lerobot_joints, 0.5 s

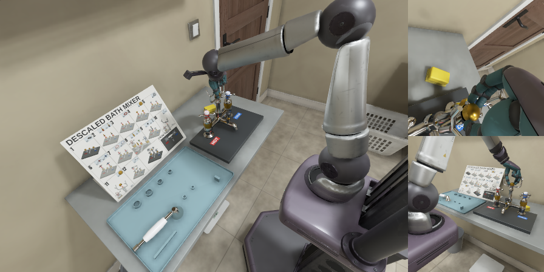R joints 23 24 30 92 -58 58 76, 587 -107 1030, -7 -14 -99, 67 -74 6, 24, tips 13 27 124, 24 66 125, 6 67 126, -10 41 57, -22 40 52. Torso joints 632. Base. Camera 121 470 1504, 50 -50 -71, -76 -64 -9
{"j1.pos": 23.4, "j2.pos": 24.4, "j3.pos": 29.8, "j4.pos": 91.7, "j5.pos": -58.1, "j6.pos": 57.9, "j7.pos": 76.2, "grip.pos": 25, "thumb_x.pos": 13.4, "thumb_y.pos": 27.2, "thumb_z.pos": 124.1, "index_x.pos": 23.6, "index_y.pos": 65.7, "index_z.pos": 124.8, "middle_x.pos": 6.5, "middle_y.pos": 67.4, "middle_z.pos": 125.8, "ring_x.pos": -10.0, "ring_y.pos": 41.4, "ring_z.pos": 57.3, "little_x.pos": -22.0, "little_y.pos": 40.3, "little_z.pos": 52.1, "t1.pos": 632.0, "forward.pos": 0.0, "left.pos": 0.0, "turn_left.pos": 0.0}

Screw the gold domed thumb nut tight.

{"j1.pos": 51.1, "j2.pos": 22.1, "j3.pos": 49.0, "j4.pos": 99.9, "j5.pos": -41.4, "j6.pos": 29.3, "j7.pos": 21.6, "grip.pos": 26, "thumb_x.pos": 13.6, "thumb_y.pos": 27.0, "thumb_z.pos": 124.2, "index_x.pos": 23.6, "index_y.pos": 65.3, "index_z.pos": 124.8, "middle_x.pos": 6.5, "middle_y.pos": 68.5, "middle_z.pos": 125.8, "ring_x.pos": -10.2, "ring_y.pos": 41.3, "ring_z.pos": 56.4, "little_x.pos": -21.0, "little_y.pos": 40.5, "little_z.pos": 51.8, "t1.pos": 631.2, "forward.pos": 0.0, "left.pos": 0.0, "turn_left.pos": 0.0}
